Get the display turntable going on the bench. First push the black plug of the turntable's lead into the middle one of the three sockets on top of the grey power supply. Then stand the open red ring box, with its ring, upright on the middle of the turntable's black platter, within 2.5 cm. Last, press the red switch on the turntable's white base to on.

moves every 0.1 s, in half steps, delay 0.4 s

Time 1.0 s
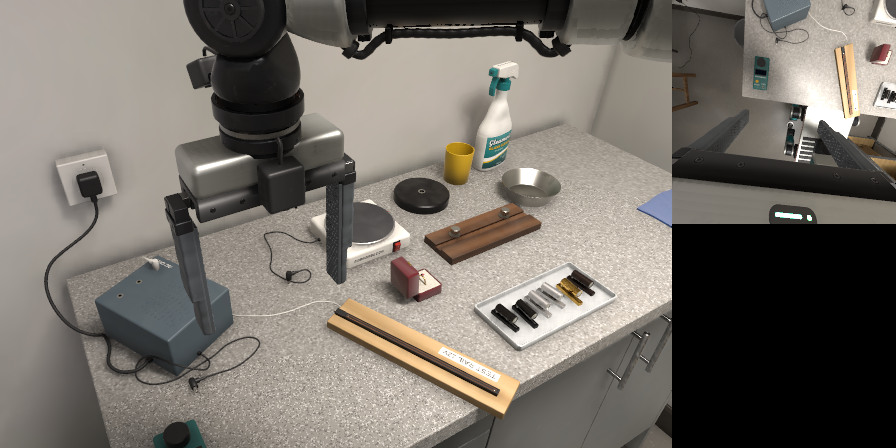C537 R484598348500600500587500549128e570528330

hold
R500508513501494502500
R499518531502486507500
R499534554504478514500
R497544574505470518468
R498552585506464521500
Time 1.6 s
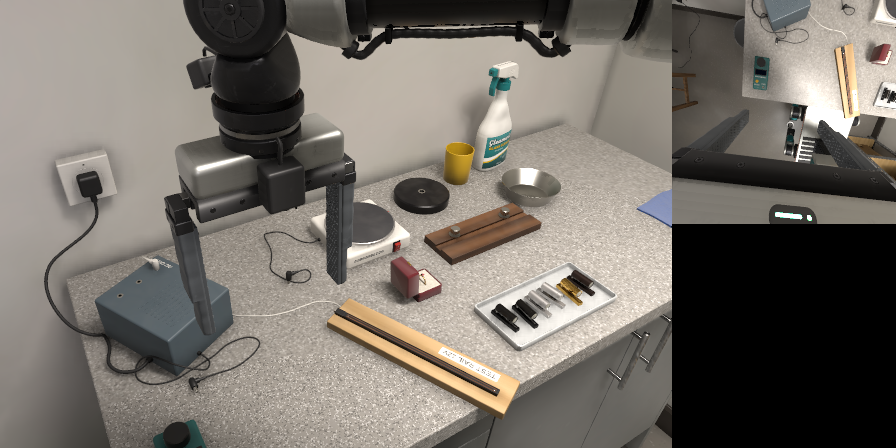C537 R484598348500600500587500549128e570528330

R498556591506462521460
R498556591506462523468
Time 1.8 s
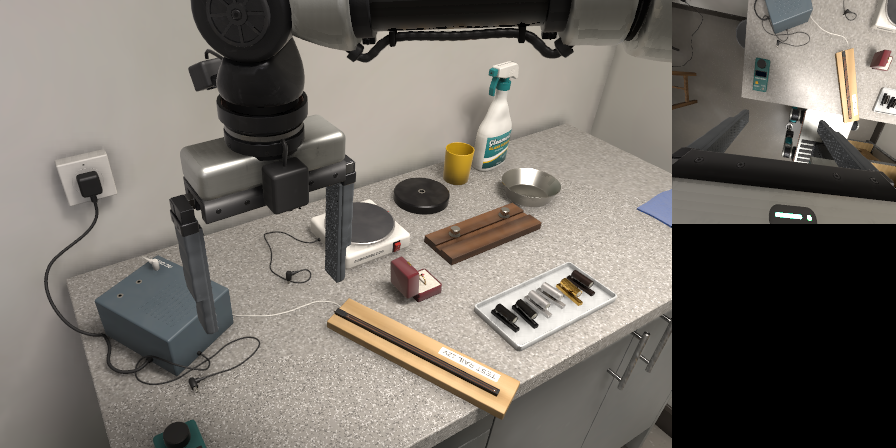C537 R484600351498600501585501553128e571528330

R498556591508462523469
R496556591508462523500
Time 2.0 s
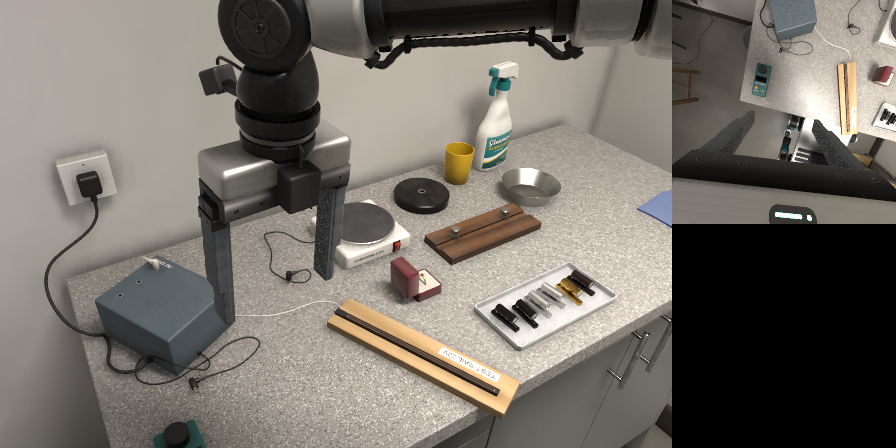C537 R484604357492600502579505561097e573527331

R498556591508460523500
R498556591508460523500
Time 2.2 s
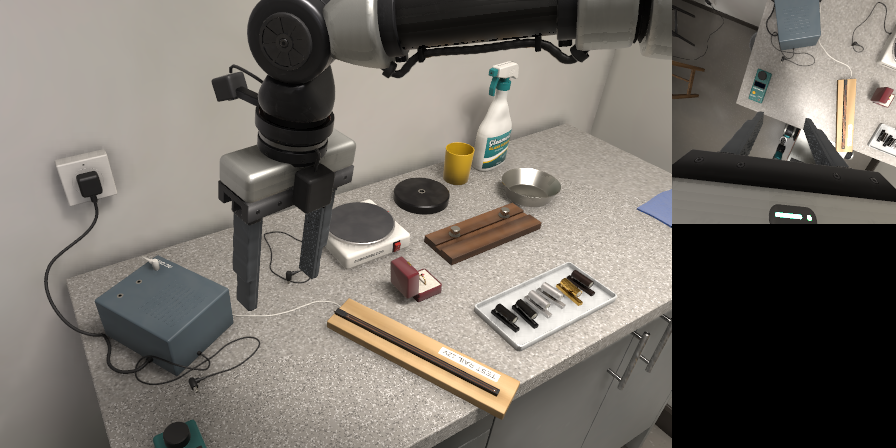C537 R484608365486599502571509569065e575527332

R498556591508460523500
R499556589508462523500
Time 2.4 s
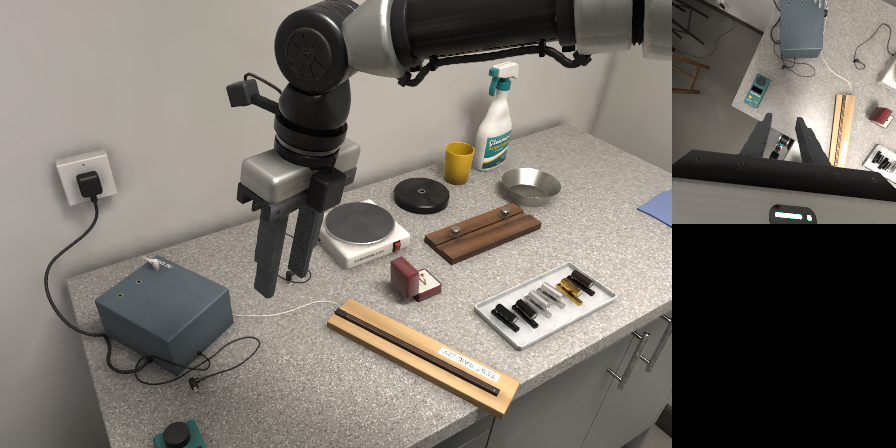C537 R484613372479598502563512577044e576527334

R499556589508462523500
R499556589508462523500
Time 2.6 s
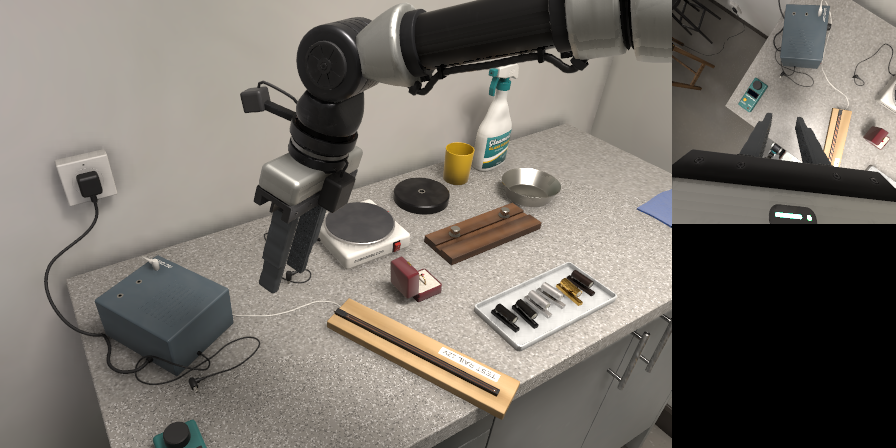C537 R483618380473596501552514584044e577527337

R499554589506460523500
R499554589506460523500
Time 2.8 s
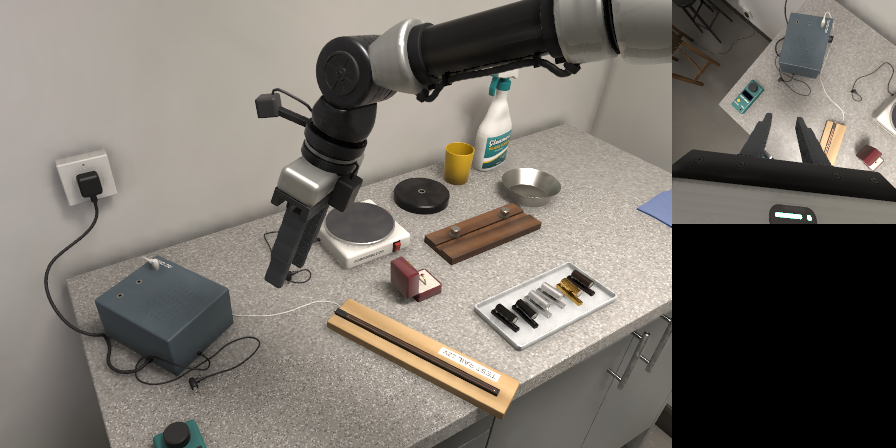C537 R483623388466594499541516590044e577528341

R499554589508460523500
R499556587508462523500
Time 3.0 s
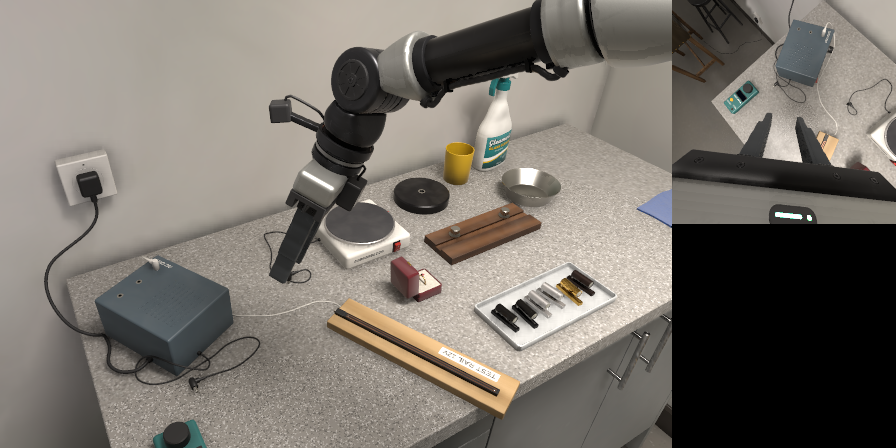C537 R483628395461592496530516594044e576530346

R499556587508462523500
R500560592508462523500
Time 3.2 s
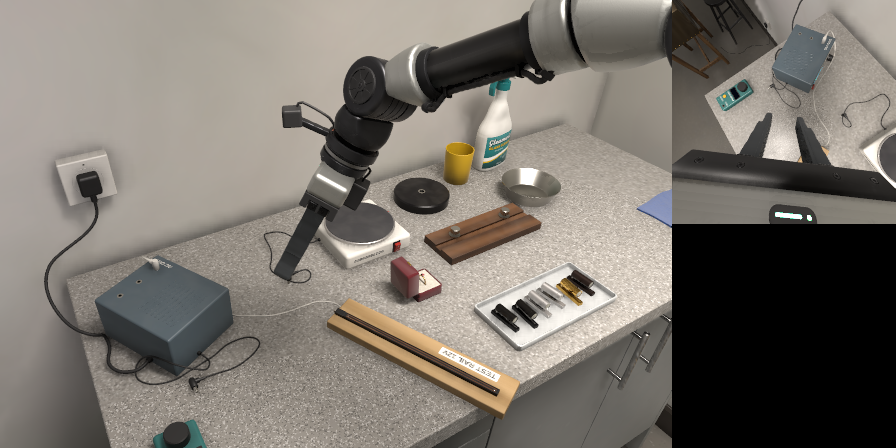C537 R483632403456589493517516597044e576533353

R501564594505460524500
R503568597505462524500
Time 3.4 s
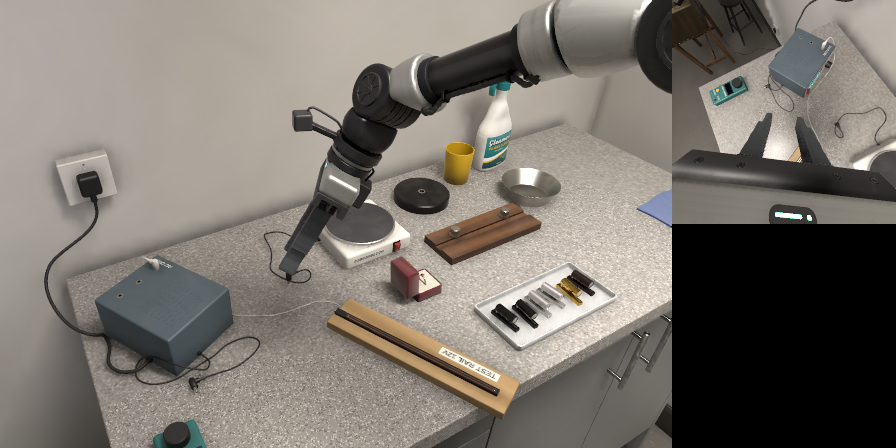C537 R483637410451586489505515599044e576537362

R502574601506462523500
R502576599508464523500
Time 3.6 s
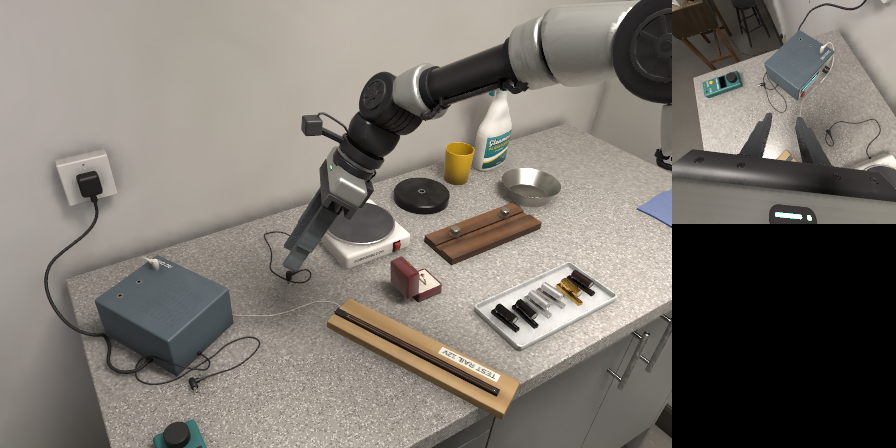C537 R482642417447583485493513599044e577542370

R501578596506466521500
R504570587505472518500
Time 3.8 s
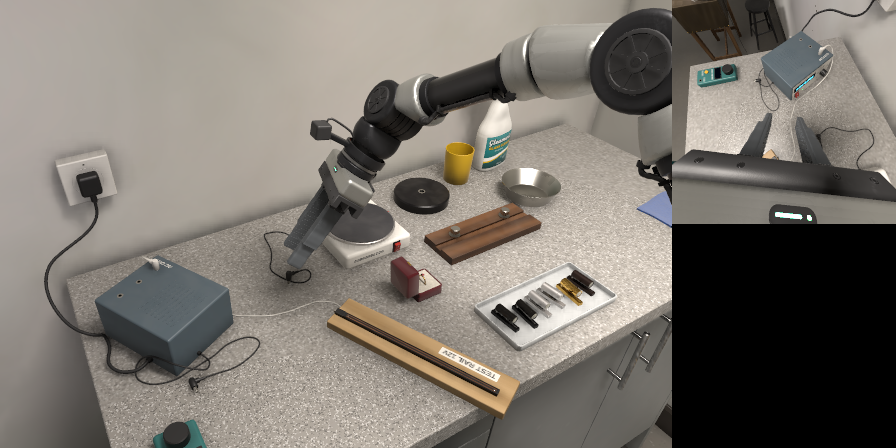C537 R482647425444580480480511597044e578550380

R502558570504480514500
R503540547503488509500
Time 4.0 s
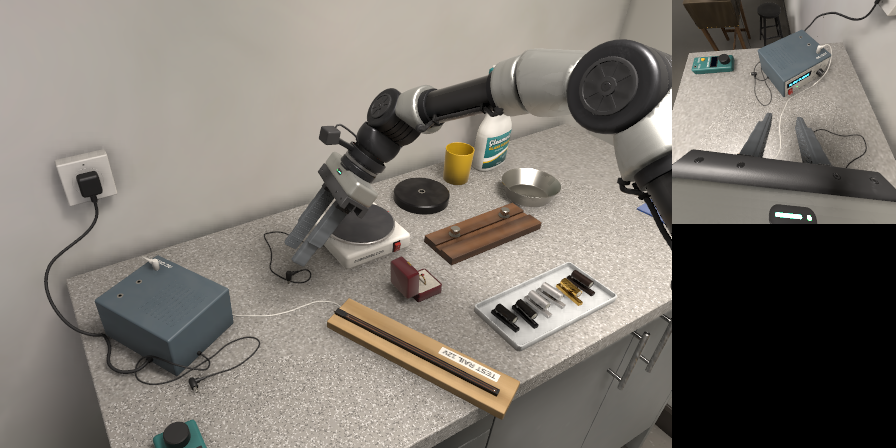C537 R483653434441577474469508595044e578561389

R501522525503494505500
hold
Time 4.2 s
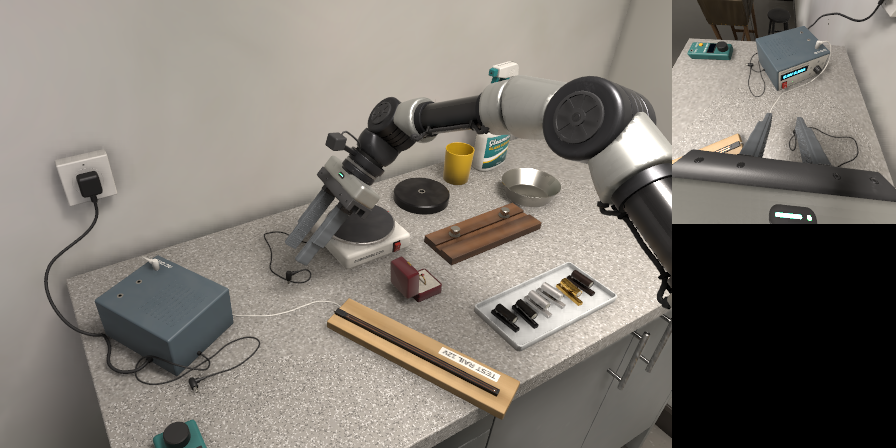C537 R483660442439573469459504591044e577574397

hold
hold
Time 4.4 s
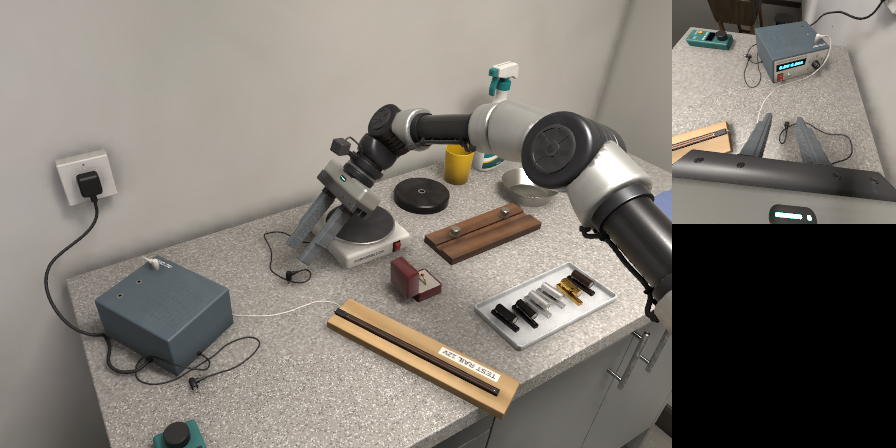C537 R483664447439571466453502588044e574587401

hold
R493512496
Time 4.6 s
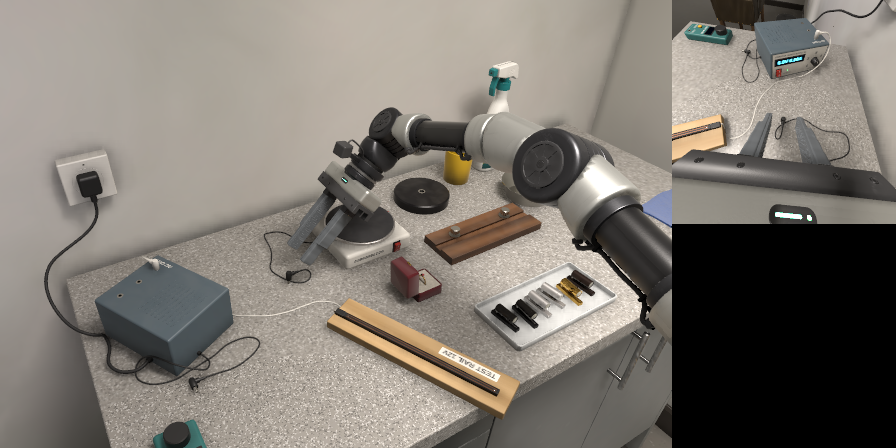C537 R483666449438571465452500587044e573593402

R484526491
R477540487
R473544486
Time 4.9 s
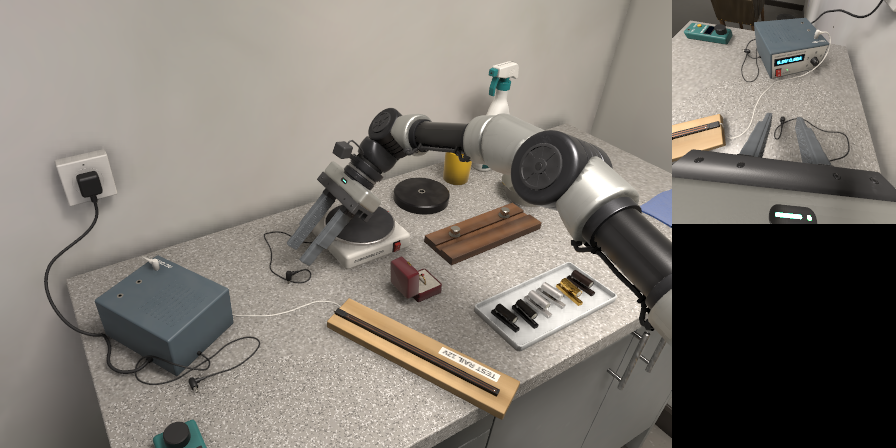C537 R483666450438571466452500587044e573594402

R475542486
R477538485
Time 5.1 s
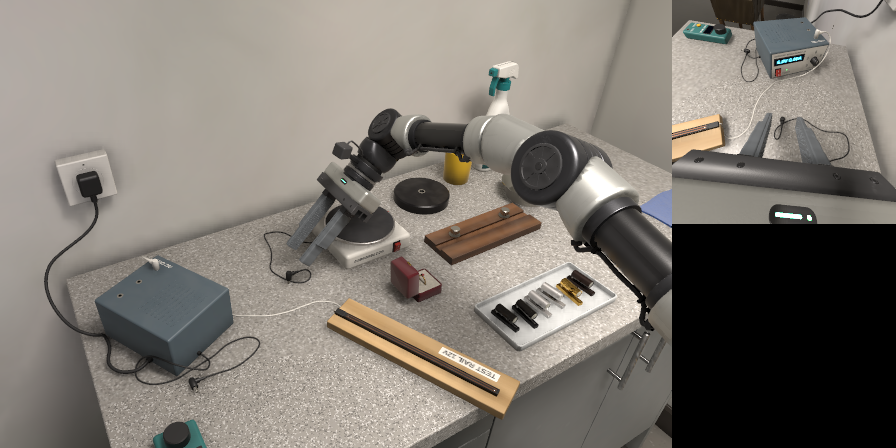C537 R483667449438571466452500588044e573594402

R484524491
R491514495
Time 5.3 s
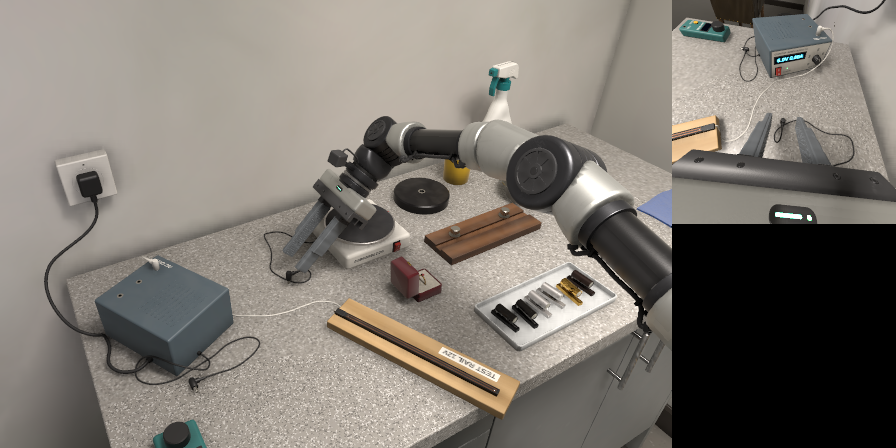C537 R480671448438571466452500587044e572596402

hold
hold
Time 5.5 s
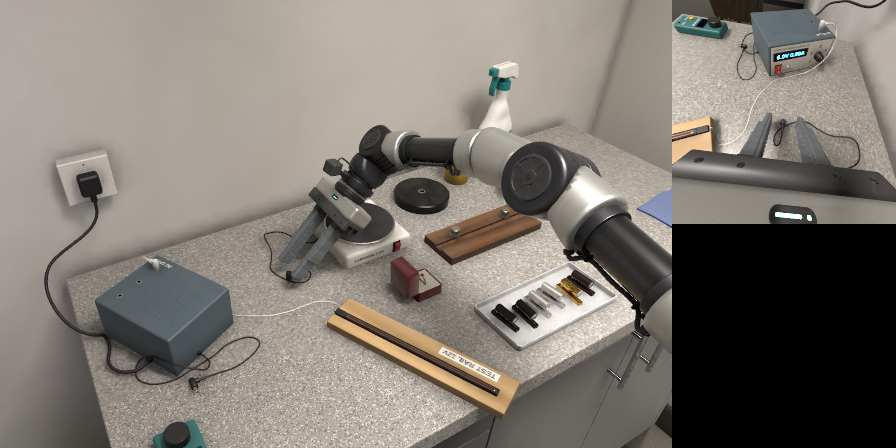C537 R478674447438571466452500587044e570598402

hold
R500500500500500500460
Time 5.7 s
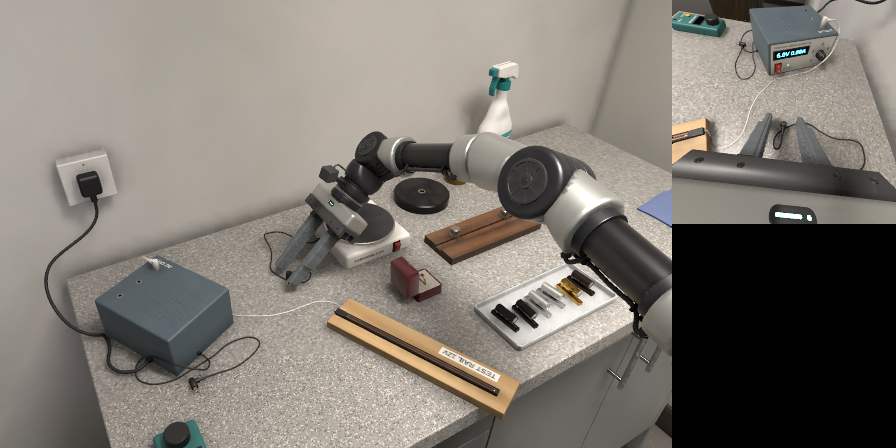C537 R477676446438571466452500587044e569599402

R500500500500500500460
R500498500500500500470
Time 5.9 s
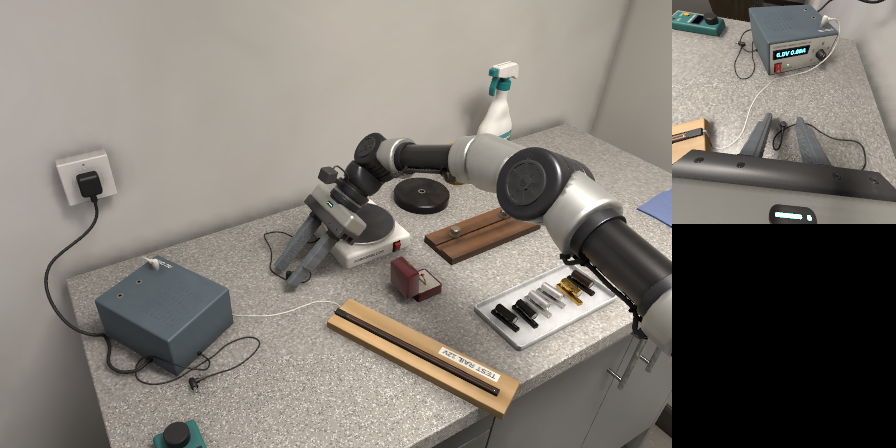C537 R477677446438571466452500588044e569600402

hold
hold
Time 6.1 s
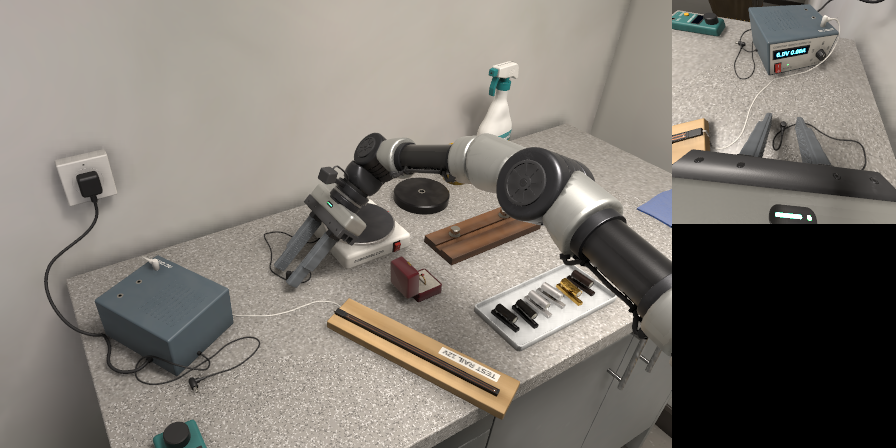C537 R477677446438571466452500588041e569600402

hold
hold
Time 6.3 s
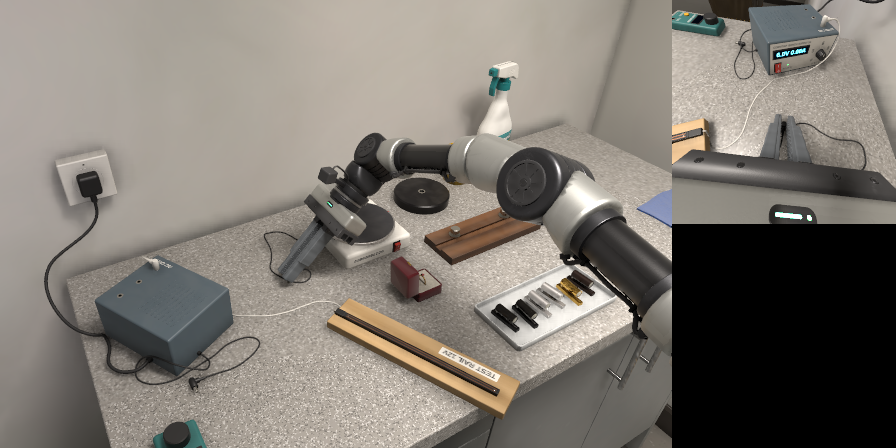C537 R477677446438571466452500588010e569600402

hold
R498476499500502500500
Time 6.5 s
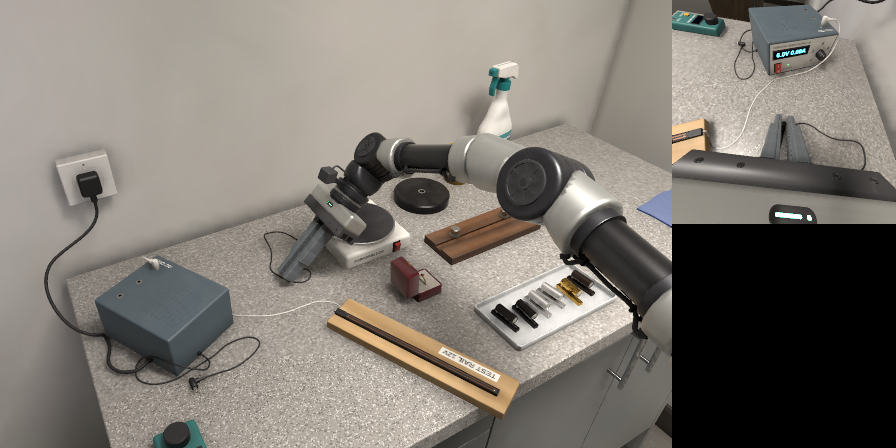C537 R477677446438571466452500588010e569600402

R494450498500504500500
R490418497500506500500
R485402494500508500500
R474394490501512498500
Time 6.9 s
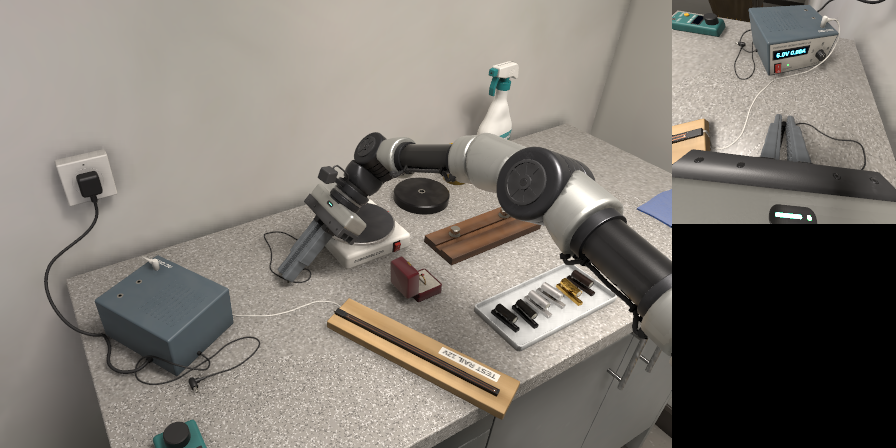C537 R477676446438571466452500588010e569599402

R460396486501516498500
R436412477501524498500
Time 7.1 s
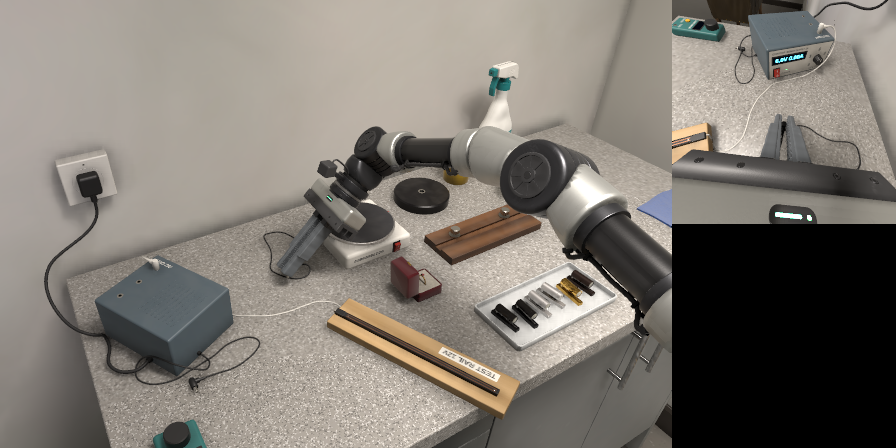C537 R476672446438571467453500588010e569597401

R415434471500530500500
R398458466500536500500
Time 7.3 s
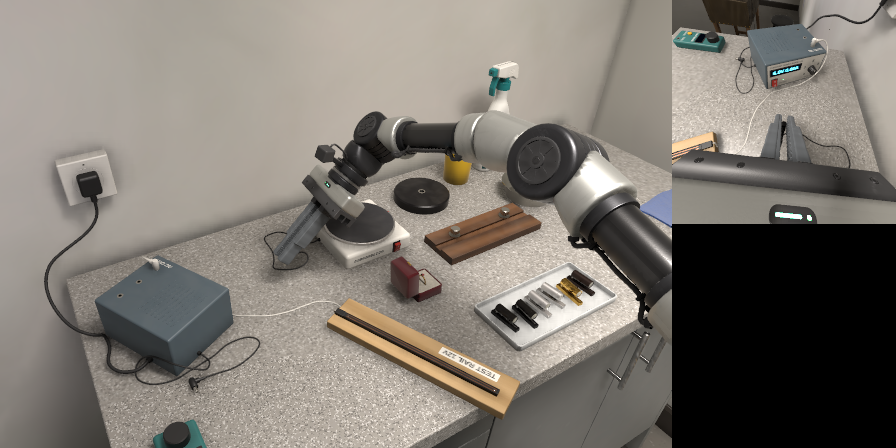C537 R475663445437571468455500589010e570591400

R388474463500540500500
R384484462502542499500
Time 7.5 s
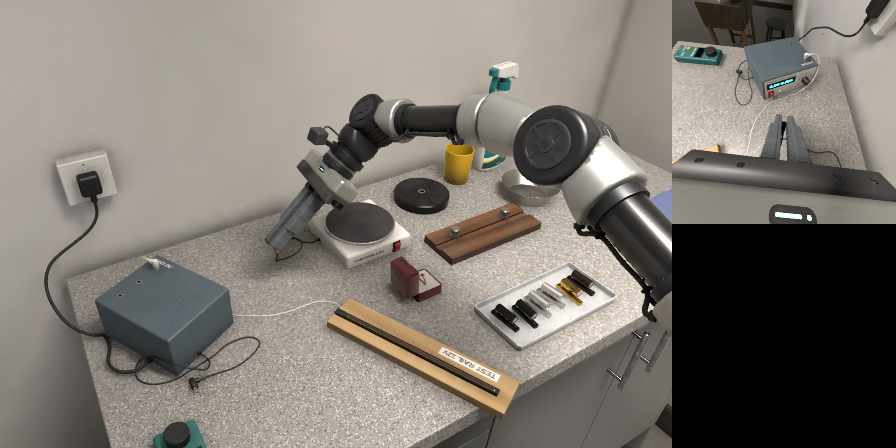C537 R471655444436571472460500592010e570584398

R384488462502542499500
R384490462502542499500
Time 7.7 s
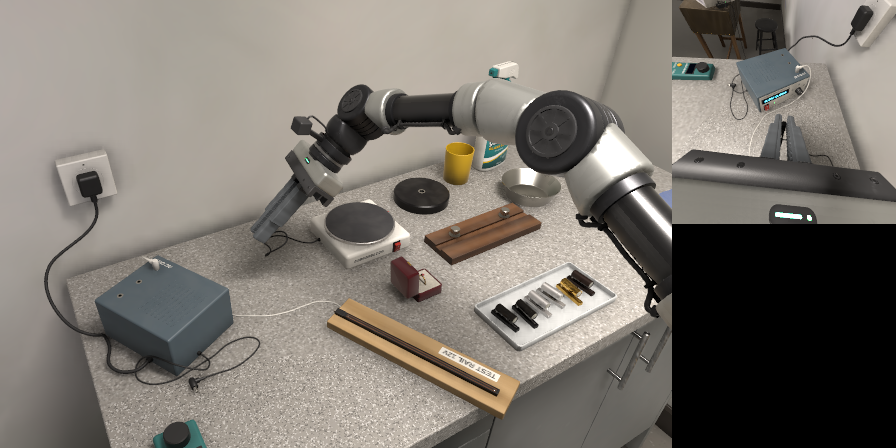C537 R464649442434571478468500595010e569577395

R384490462502542499500
R384490462501542498500
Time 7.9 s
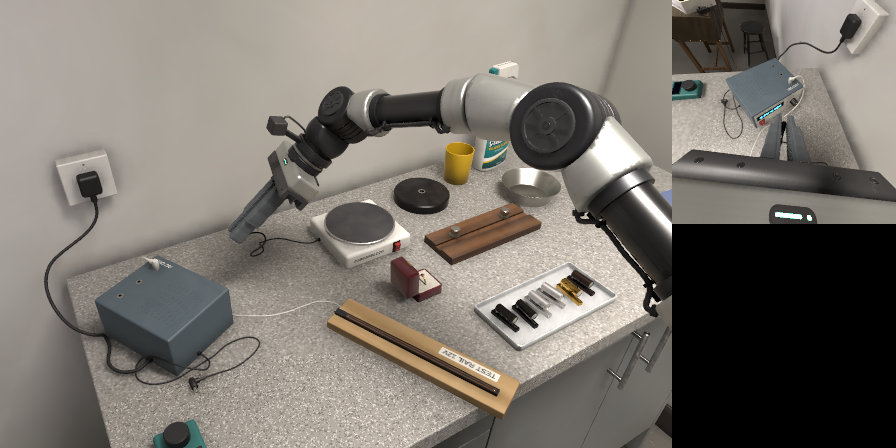C537 R454647438432572485479501598010e565573391

R387492460502540499500
R402508465502536499500
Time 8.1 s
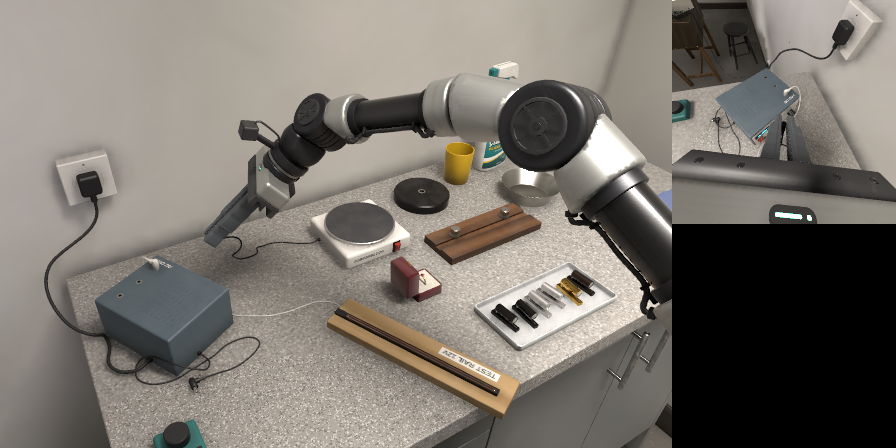C537 R444647435431572494492500600010e560570387

R419524470502530501500
R443538481502522501500
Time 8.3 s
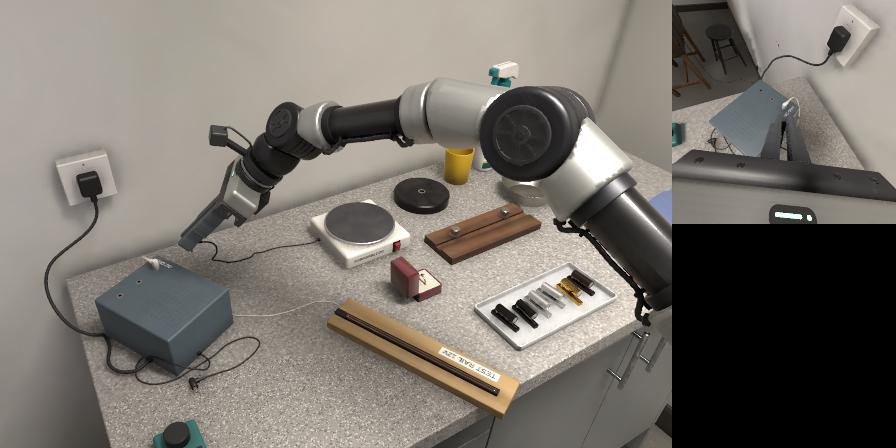C537 R435646432431573503504500600010e553569381

R464542489500514500500
R481532494500508500500
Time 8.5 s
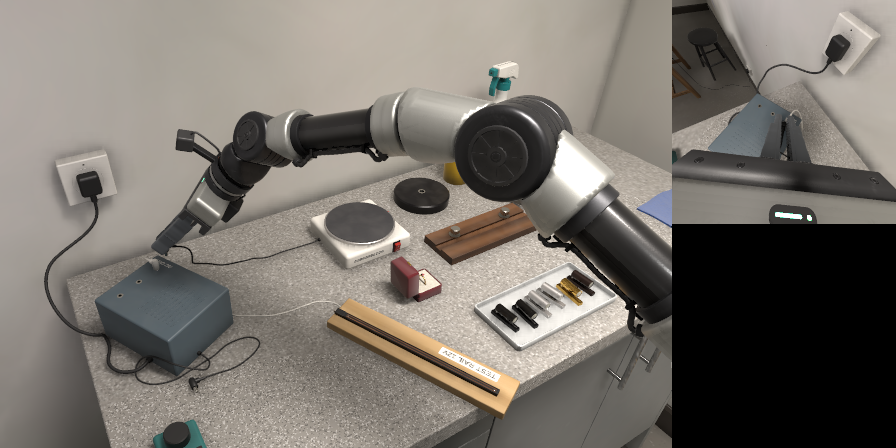C537 R425645429433573511515500599010e545570375

hold
hold
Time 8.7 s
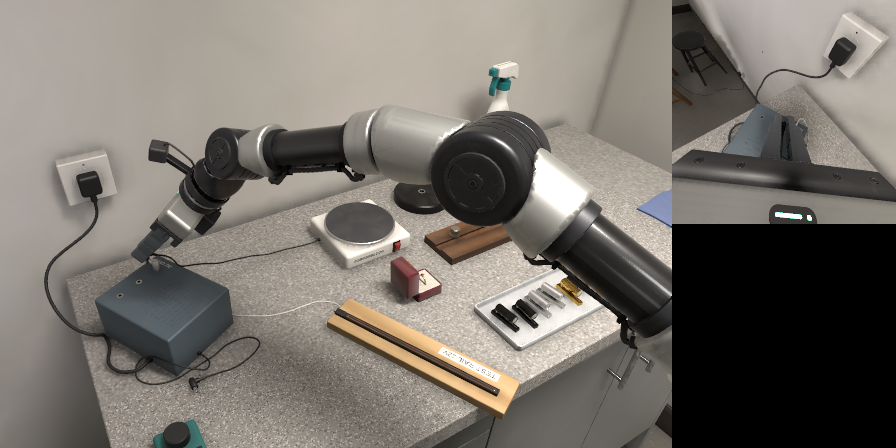C537 R419648426434573517524499597010e538572369

hold
R501508498501500498500
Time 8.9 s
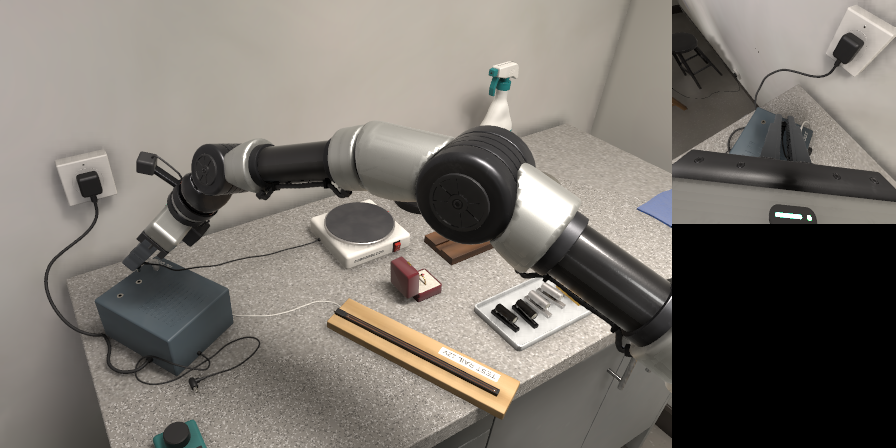C537 R416651425435573519527499596010e535575366

R501514498499500496500
R501516498
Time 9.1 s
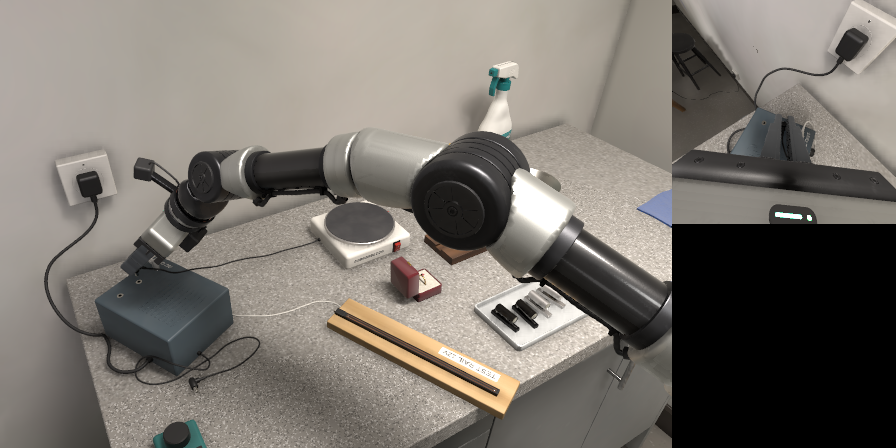C537 R415652425435573520528499596010e533577365

R500516500
R500514500
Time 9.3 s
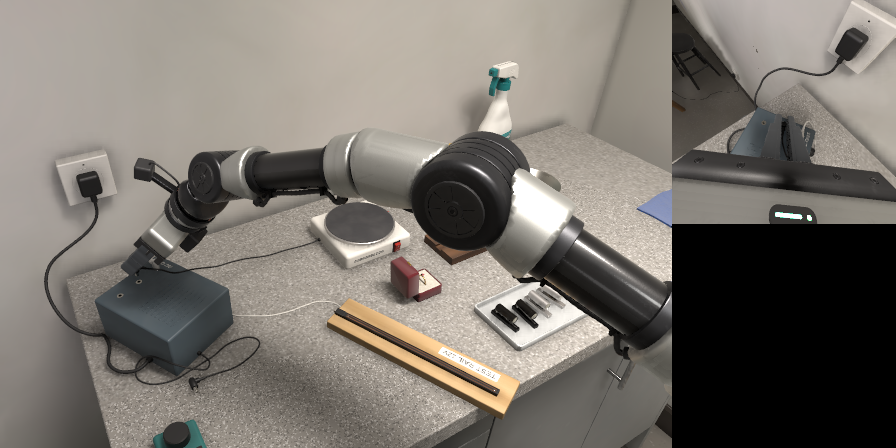C537 R415653425435573520528499596010e533577365

R498514499
R498514499
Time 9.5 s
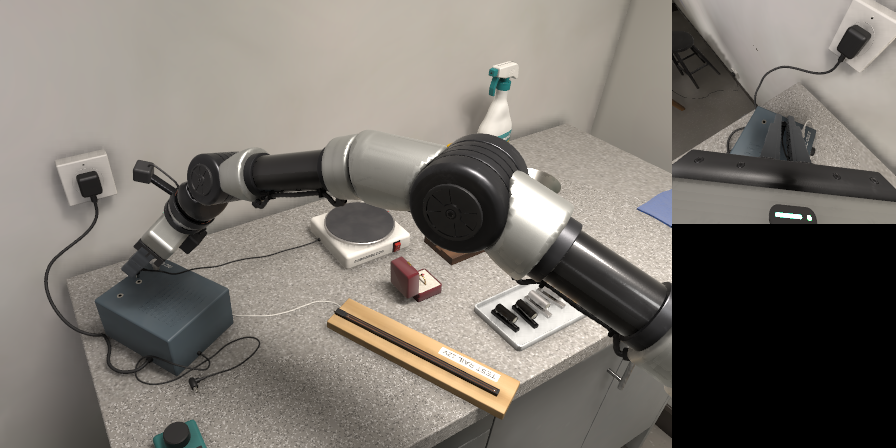C537 R415654425436574520529499596010e533577365

R500518500
R500524500
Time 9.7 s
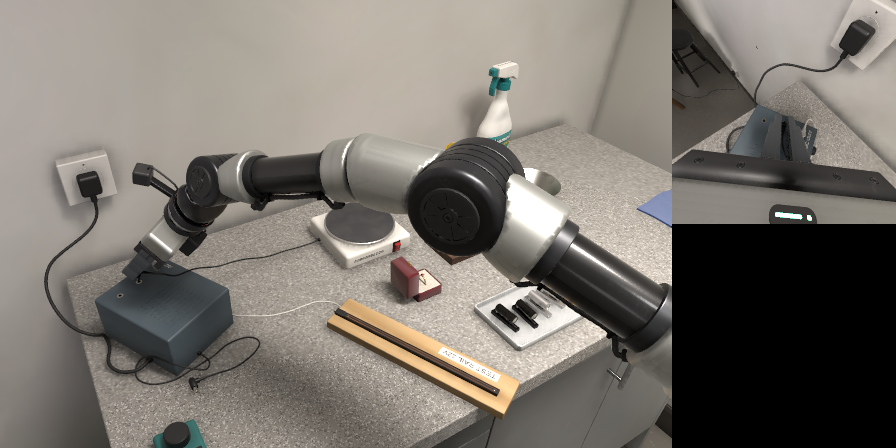C537 R415655425436574520528499596010e532578365

R500528500
R500534500
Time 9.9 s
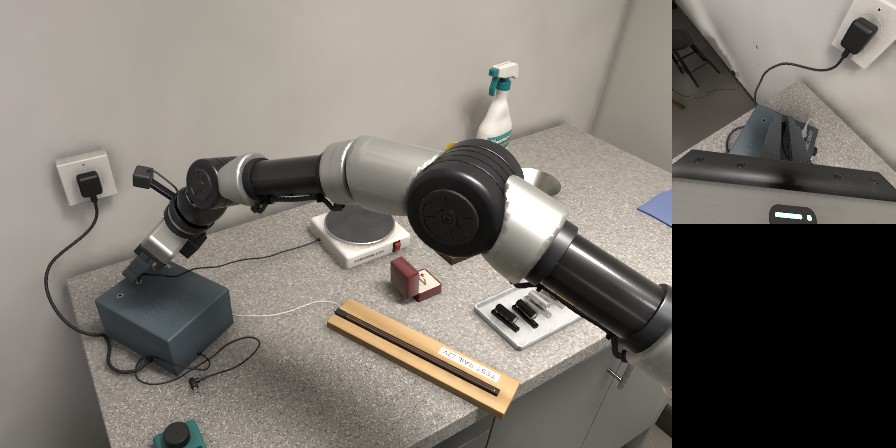C537 R415656425436574520528499596010e532579365

R500536500
R500536500
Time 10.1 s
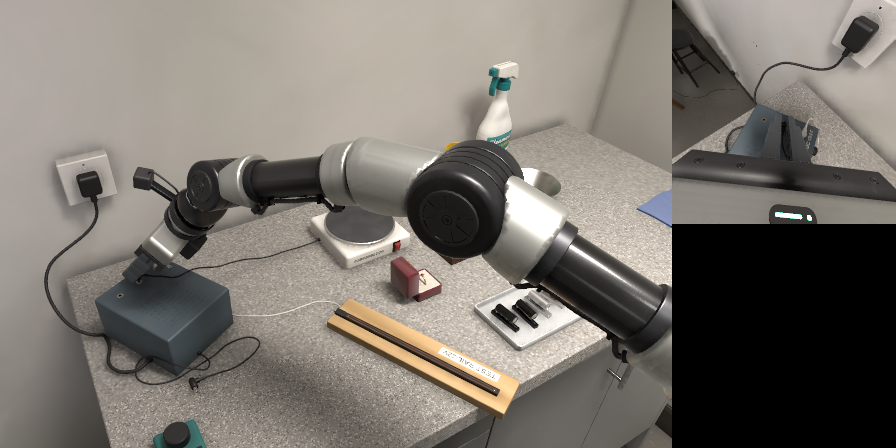C537 R415656425436574520528499596010e532579366

R500526500
R500520500
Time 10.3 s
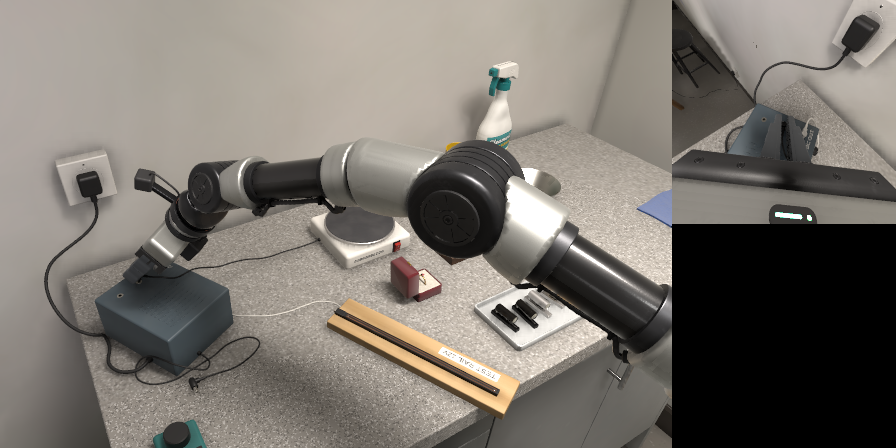C537 R415657425435574520528499596010e532579366

R500512500
R500504500
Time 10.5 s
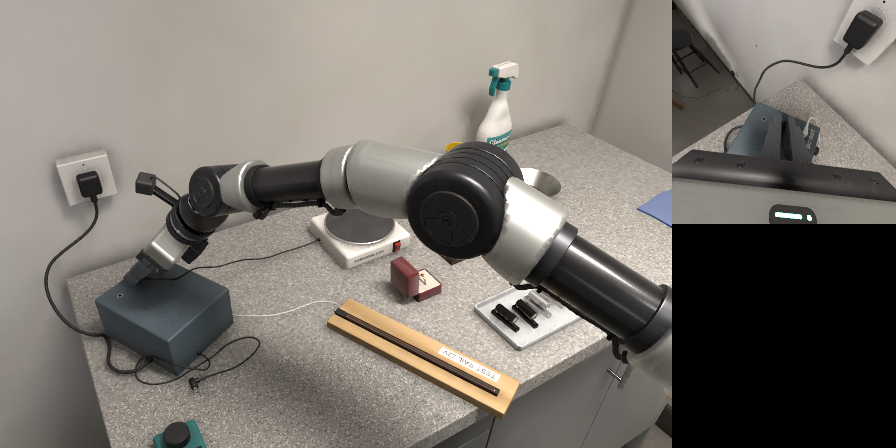C537 R415658425435574520528499596010e532580366

R500498500
R500496500
hold
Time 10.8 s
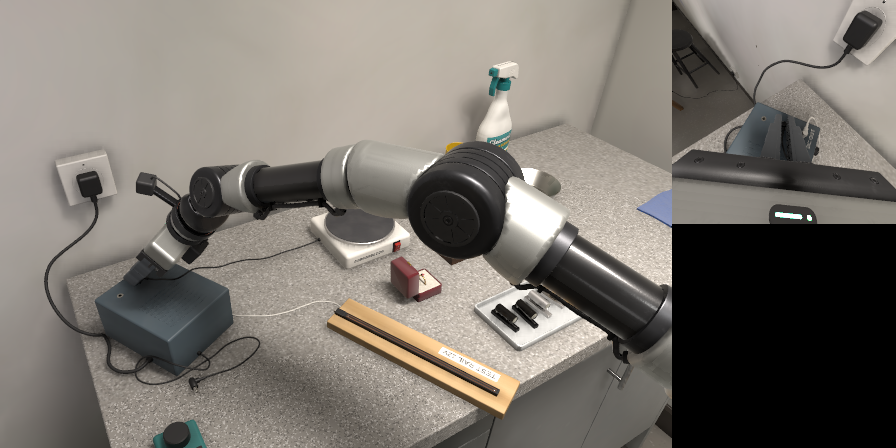C537 R415658425435573520529499596010e532580366

hold
R500496500500500500515
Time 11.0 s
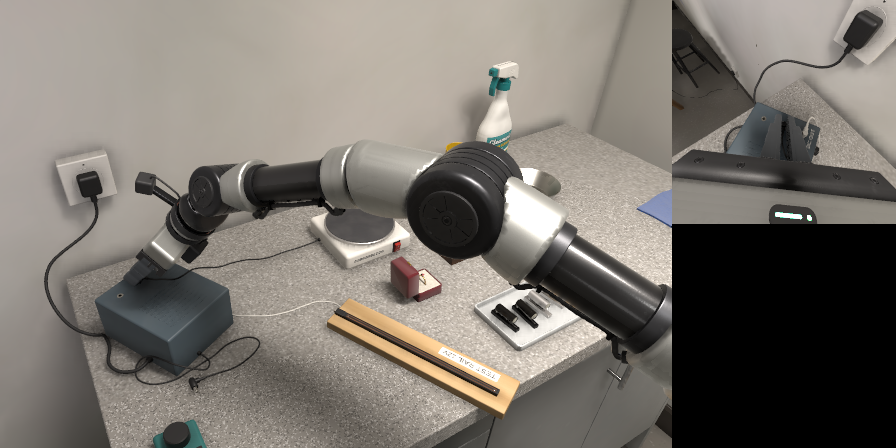C537 R415658425436574520528499596010e532580366

hold
hold
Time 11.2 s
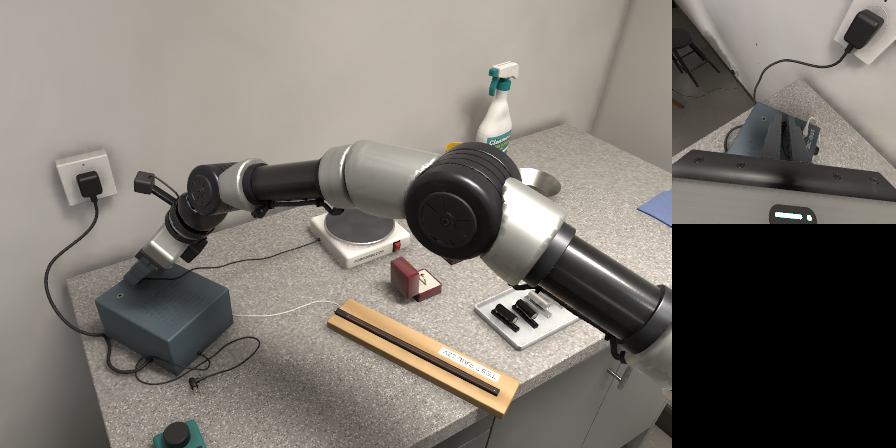C537 R415658425436574520528499596010e532580366

hold
hold
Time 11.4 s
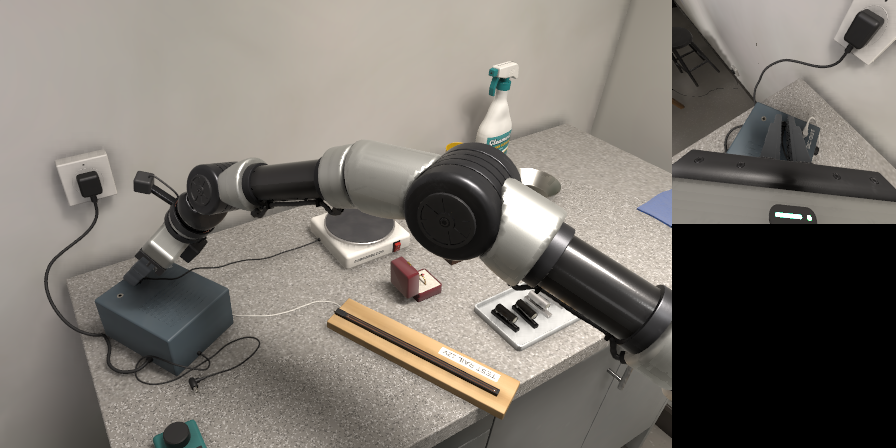C537 R415658425436575520528499596010e532580366

hold
R507478498
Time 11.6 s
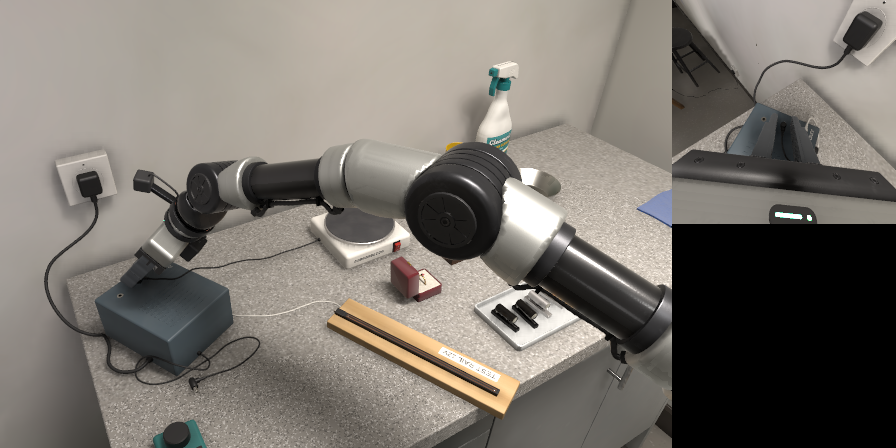C537 R415657425436574520528499596025e532580366

R514454496
R532430497500498500500e526436489
R550426500501494498500
R581444509501488496500
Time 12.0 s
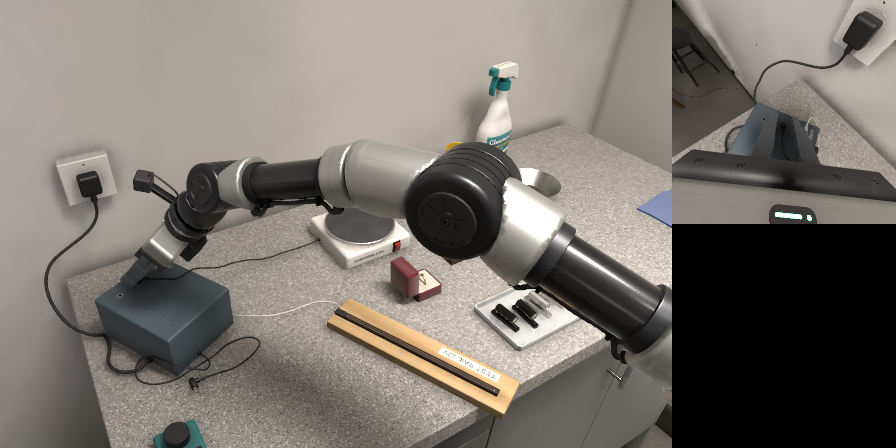C537 R415657425436574520528499596025e532580366

R608468515500482494532
R626488518500478494500
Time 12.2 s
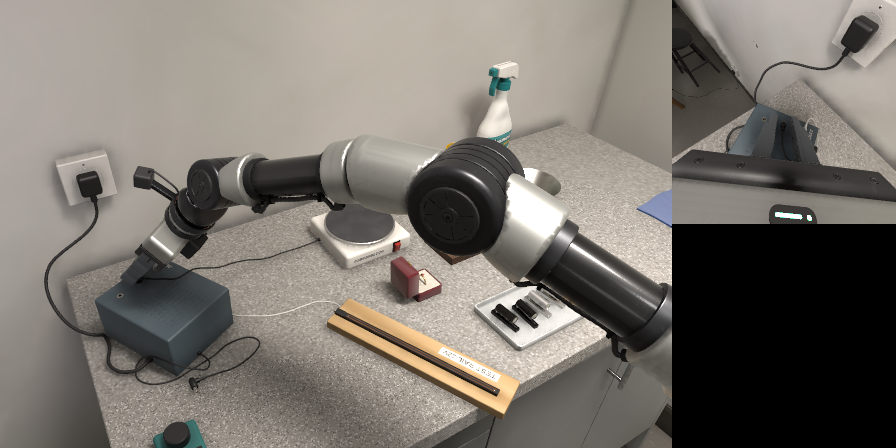C537 R416655425436574520528499596025e533577365

R632498518500476494540
R634502519500474494536
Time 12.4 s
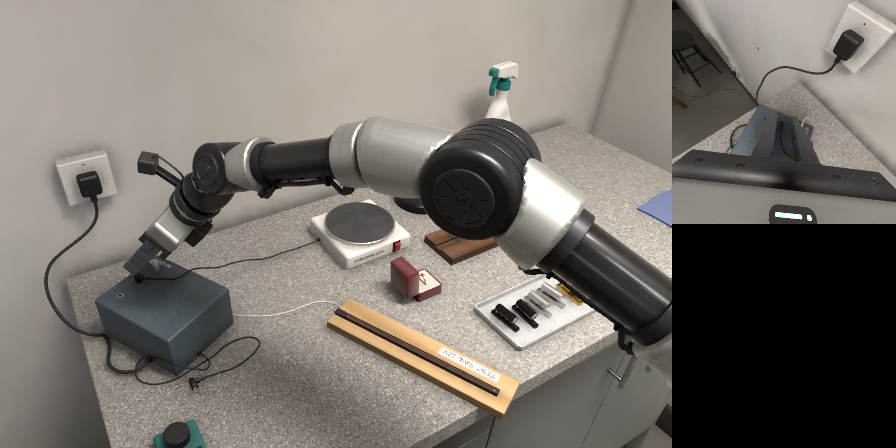C537 R419648424436574519527499596025e536571364

R634504519498474493500
R634504521498474491500
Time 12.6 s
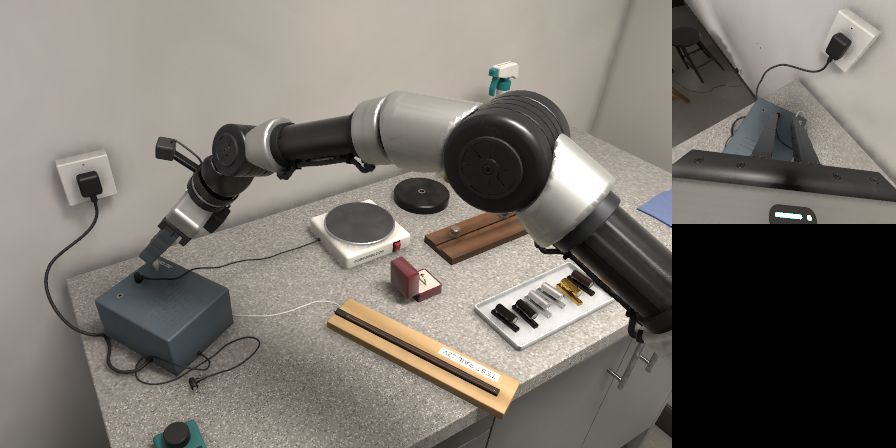C537 R428645426436575517523498597026e542564366

R636504519498474491500
R636504521500474492500
